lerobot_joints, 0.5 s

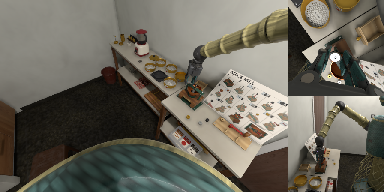R joints 122 4 31 85 -39 -49 27, 828 -7 160, 1 -1 -100, 26 -96 1, 37. Torso joints 735. Camera 119 33 729, 58 28 -77, 44 -90 0
{"j1.pos": 122.3, "j2.pos": 4.4, "j3.pos": 31.0, "j4.pos": 85.0, "j5.pos": -39.4, "j6.pos": -48.9, "j7.pos": 27.3, "grip.pos": 33, "t1.pos": 735.3}

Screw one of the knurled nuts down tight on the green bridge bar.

{"j1.pos": 116.9, "j2.pos": 11.8, "j3.pos": 42.2, "j4.pos": 85.3, "j5.pos": -54.2, "j6.pos": -55.1, "j7.pos": -29.7, "grip.pos": 33, "t1.pos": 735.8}
